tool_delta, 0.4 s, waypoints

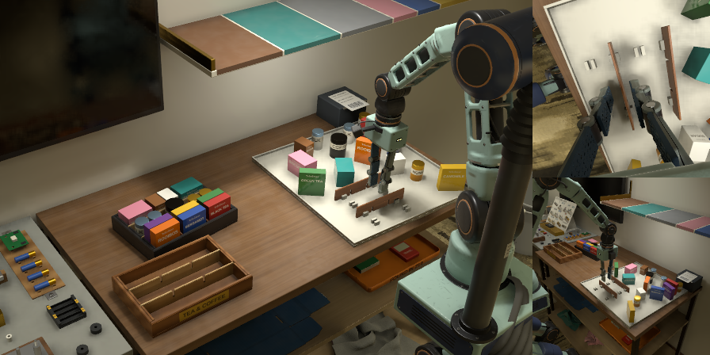R 320 1063 1550, -1 100 0, -56 0 83, 28. Base. Camera 1163, 1 56 83, 100 -3 0

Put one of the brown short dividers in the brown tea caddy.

R483499512500499500500
